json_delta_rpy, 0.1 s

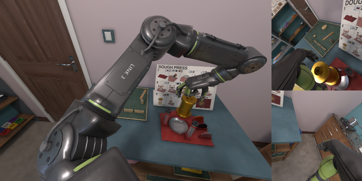R 423 -297 251, 0 0 -100, 100 0 0, 96, tips 15 -12 123, 21 106 124, 4 106 125, -13 107 122, -28 104 102. L 503 187 252, 1 -1 -100, 46 -89 1, 76, tips 15 -1 124, 24 -92 126, 7 -92 125, -10 -40 64, -22 -39 59. Base. Head 51 38. Camera 78 65 573, 50 61 -62, 77 -63 0

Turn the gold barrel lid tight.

{"left": {"position": {"x": -0.3, "y": 0.2, "z": -2.4}, "rotation": {"roll": 0.0, "pitch": 0.3, "yaw": 0.2}}}
